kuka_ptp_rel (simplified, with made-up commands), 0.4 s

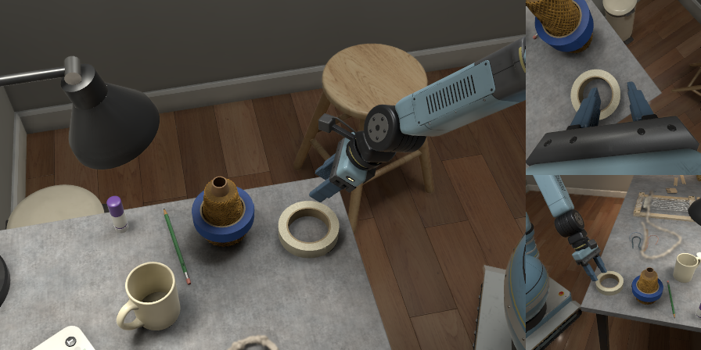R joints 84 27 -12 114 55 10 122, 127 -700 101, 2 -55 -83, -100 -4 0, 46. Camera 996 -528 1213, -60 -20 -77, -28 96 -3

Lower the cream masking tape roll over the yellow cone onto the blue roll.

PTP_REL {A1 2.48, A2 2.50, A3 3.26, A4 -0.78, A5 0.70, A6 -2.04, A7 -0.97}
